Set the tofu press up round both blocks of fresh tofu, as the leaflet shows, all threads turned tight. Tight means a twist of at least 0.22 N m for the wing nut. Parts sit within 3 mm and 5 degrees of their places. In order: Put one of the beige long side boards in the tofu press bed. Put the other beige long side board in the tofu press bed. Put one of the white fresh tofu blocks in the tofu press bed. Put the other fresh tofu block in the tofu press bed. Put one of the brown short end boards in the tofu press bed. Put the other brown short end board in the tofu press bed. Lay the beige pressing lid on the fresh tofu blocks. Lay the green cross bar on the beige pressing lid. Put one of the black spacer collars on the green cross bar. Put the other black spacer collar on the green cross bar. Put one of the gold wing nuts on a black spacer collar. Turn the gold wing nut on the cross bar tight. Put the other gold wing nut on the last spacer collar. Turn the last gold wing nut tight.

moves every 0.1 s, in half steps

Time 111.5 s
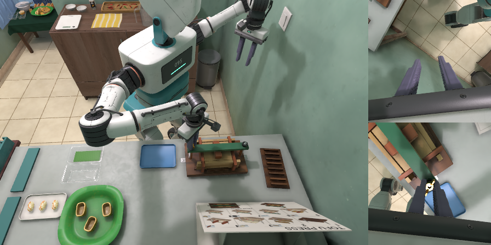C554 R513693362500600500436500423016e444620333 L572653453500600500424500565041e583615521

hold
R501502497500546500500
R501502497500592500500e501486506
R502502499498610501500
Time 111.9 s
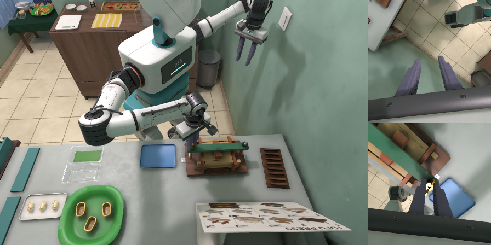C554 R513693362500600500420500440016e444619333 L572653453500600500424500565041e583615521

R502502499498604501534
R502502499500566500500
hold
hold
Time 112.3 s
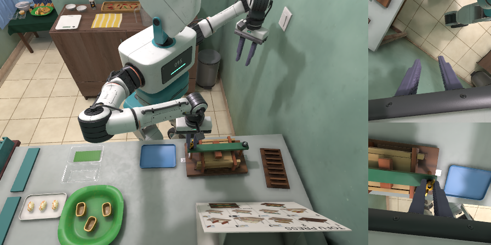C554 R512693362500600500400500495016e444617334 L572653453500600500424500565041e583615521

hold
hold
R498498501
R500488500
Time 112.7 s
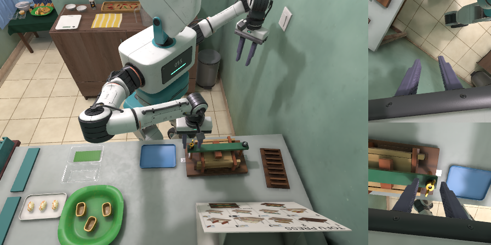C554 R513694362500600500400500495050e444617334 L572653453500600500424500565041e583615521

R498478501e494484507
R489482509e490486507
R480492509
R476500476
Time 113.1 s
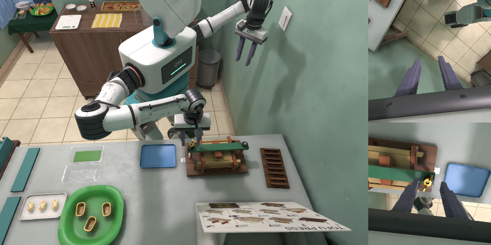C554 R510690363500600500400500495050e441615335 L572653453500600500424500565041e583615521

R478500440
R483502451
R486500482
R470500507498496501500
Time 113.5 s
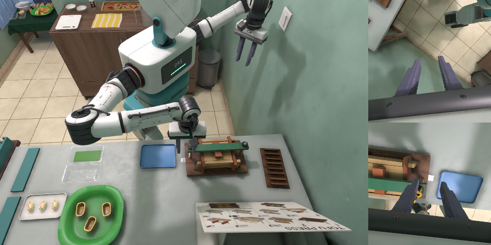C554 R506690355500600500400500495050e435619333 L572653453500600500424500565041e583615521

R455500516498492501500
R464500518500490500500
R489500520500488500500
R509500544501488502500
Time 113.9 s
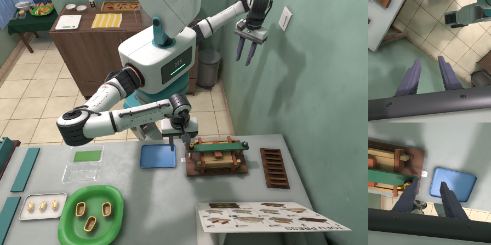C554 R500690358500600499401500488049e429620333 L572653453500600500424500565041e583615521

R515500568501490502500e539472504
R512500552502490499500e531478506
R512500517502488499500
R532502494502488499500
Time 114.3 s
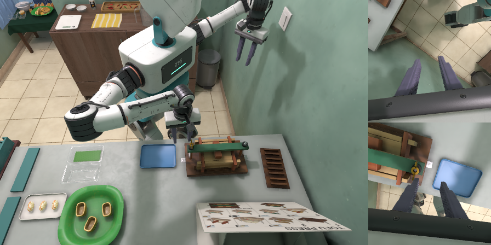C554 R502690367500600500402500480049e436616334 L572653453500600500424500565041e583615521

R553502487500490500500
R540502482500490500500
R515500476500488500500
R501500447499490498500
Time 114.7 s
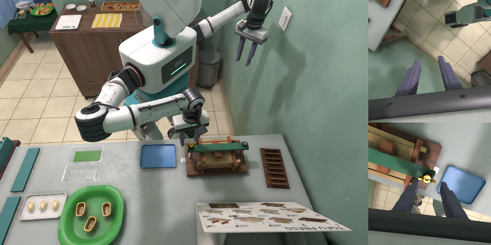C554 R510691364499600500404499471050e441617334 L572653453500600500424500565041e583615521

R500500426499490498500
R497500444500490500500
R492500477500490500500
R471500493498490501500
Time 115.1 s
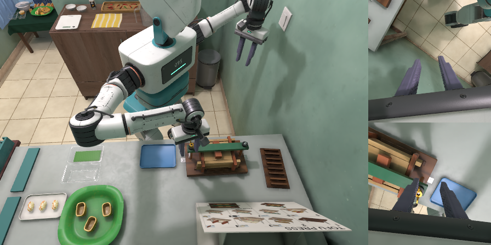C554 R509691353500600501407500464050e437620333 L572653453500600500424500565041e583615521

R449500499498490501500
R459500507500490500500e464504503
R484500518500488500500
R493500544499488503500
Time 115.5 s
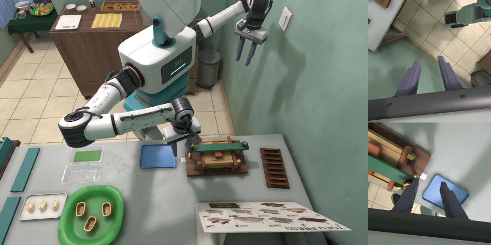C554 R502691354500600500410500457049e430621333 L572653453500600500424500565041e583615521

R492500567501488502500
R495500553500490500500
R507500521502490499500
R531500506502488499500
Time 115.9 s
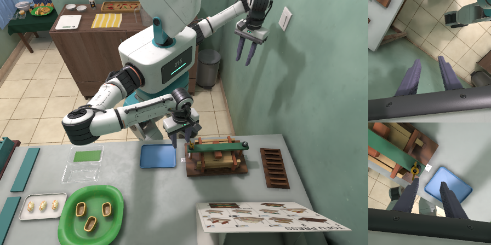C554 R501691364500600499414500450049e433619333 L572653453500600500424500565041e583615521

R553502505500488500500
R545500498500490500500
R525500482502490499500
R517500451501490497500e497506499
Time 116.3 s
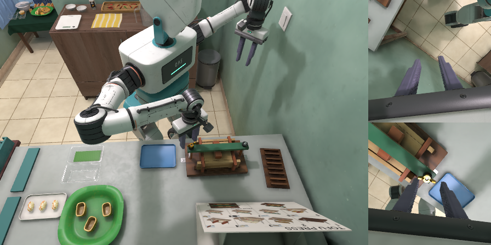C554 R509691363499600500418500442050e441619333 L572653453500600500424500565041e583615521

R523500429499490498500
R518500446498490501500
R500502476498490501500
R474500485499490498500
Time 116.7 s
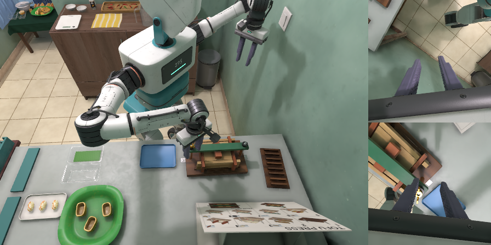C554 R513691353500600500423500436050e440620333 L572653453500600500424500565041e583615521

R451500483500490500500
R460500494500490500500
R479500512498488501500
R478500540498488501500
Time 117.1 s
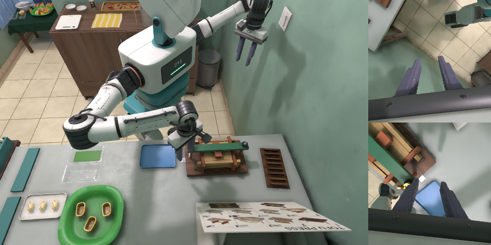C554 R505691351500600500428500430049e432623332 L572653453500600500424500565041e583615521

R470500561501490502500
R479500546501490502500
R501500522500488500500e508490503
R530500517502488499500e535482504
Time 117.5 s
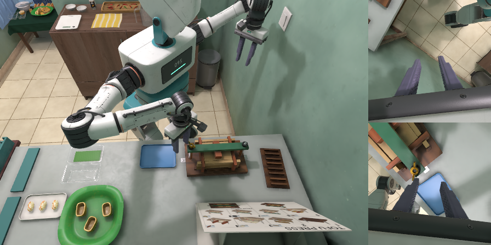C554 R501691360500600499434499425049e432622333 L572653453500600500424500565041e583615521

R547500523503488501500
R542500512502490499500
R528502490500490500500
R532500459500490500500
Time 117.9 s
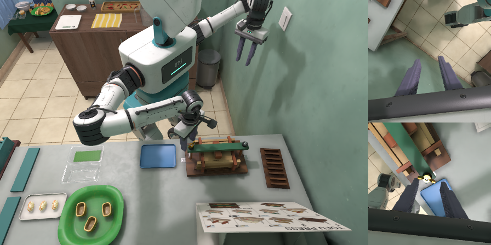C554 R509691362499600500441500419050e440619333 L572653453500600500424500565041e583615521

R544500441500490500500
R533500457499494498500
R512502484
hold
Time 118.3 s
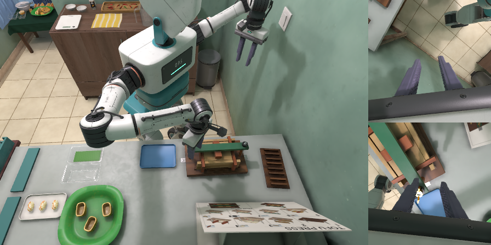C554 R516691354500600500445500417050e444621332 L572653453500600500424500565041e583615521

hold
R499500498500496500500
R497500493500492500500
R477500477500490500500
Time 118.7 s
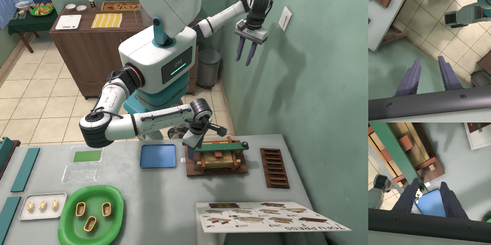C554 R515691353500600500447500415050e443621332 L572653453500600500424500565041e583615521

R459500468500488500500
R465500480500488500500e462504499
R477500503500490500500
R468500532498490501500
